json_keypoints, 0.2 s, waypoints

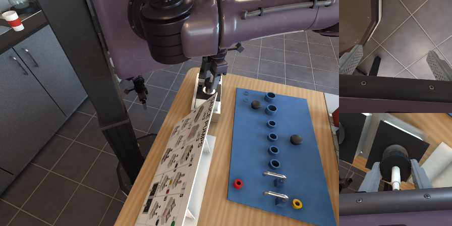R 301 -62 967, -1 0 -100, -7 -100 0, 49. L 60 331 543, 0 0 -100, 0 100 0, 110. Base. Camera -48 -532 1478, 20 59 -78, 93 -36 -3
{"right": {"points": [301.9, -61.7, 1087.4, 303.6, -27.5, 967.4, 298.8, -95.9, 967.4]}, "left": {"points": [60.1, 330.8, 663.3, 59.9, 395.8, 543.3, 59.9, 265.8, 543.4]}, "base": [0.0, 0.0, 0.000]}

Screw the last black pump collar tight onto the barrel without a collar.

{"right": {"points": [300.9, -62.4, 1086.9, 317.3, -37.5, 967.0, 285.3, -87.1, 966.8]}, "left": {"points": [60.3, 330.5, 663.4, 60.2, 395.5, 543.4, 60.2, 265.5, 543.4]}, "base": [0.1, 0.2, 0.000]}
